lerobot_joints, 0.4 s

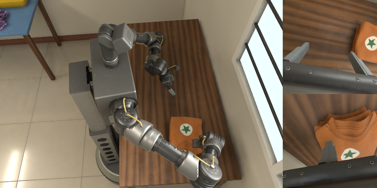R joints 82 49 -117 105 -45 -5 64, 461 -283 95, 4 28 -96, -98 20 2, 0. L joints 52 25 -104 138 68 -109 -150, 393 98 186, 42 -16 -89, -22 -97 7, 110. Torso joints 835. Base. Camera 95 -693 1427, 6 53 -85, 98 -18 -4
{"right_j1.pos": 82.3, "right_j2.pos": 48.7, "right_j3.pos": -116.9, "right_j4.pos": 105.3, "right_j5.pos": -45.1, "right_j6.pos": -5.1, "right_j7.pos": 63.9, "right_grip.pos": 0, "left_j1.pos": 52.2, "left_j2.pos": 25.3, "left_j3.pos": -104.4, "left_j4.pos": 137.7, "left_j5.pos": 68.5, "left_j6.pos": -109.3, "left_j7.pos": -150.0, "left_grip.pos": 100, "t1.pos": 835.1, "forward.pos": 0.0, "left.pos": 0.0, "turn_left.pos": 0.0}

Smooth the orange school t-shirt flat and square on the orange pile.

{"right_j1.pos": 87.4, "right_j2.pos": 52.2, "right_j3.pos": -117.4, "right_j4.pos": 110.0, "right_j5.pos": -48.0, "right_j6.pos": -3.1, "right_j7.pos": 65.8, "right_grip.pos": 52, "left_j1.pos": 52.2, "left_j2.pos": 25.3, "left_j3.pos": -104.4, "left_j4.pos": 137.7, "left_j5.pos": 68.5, "left_j6.pos": -109.3, "left_j7.pos": -150.0, "left_grip.pos": 100, "t1.pos": 835.0, "forward.pos": 0.0, "left.pos": 0.0, "turn_left.pos": 0.0}
